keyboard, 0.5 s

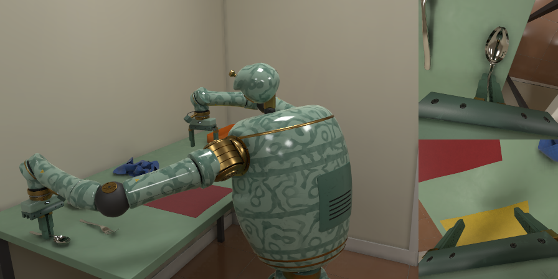R -42 419 1580, 1 100 1, -85 1 52, 110. L -520 531 1036, 1 100 0, -53 0 -85, 6. Base. Camera 548, -1 24 97, 100 5 0

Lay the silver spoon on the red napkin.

L> d4 r27 w1 e1 x6
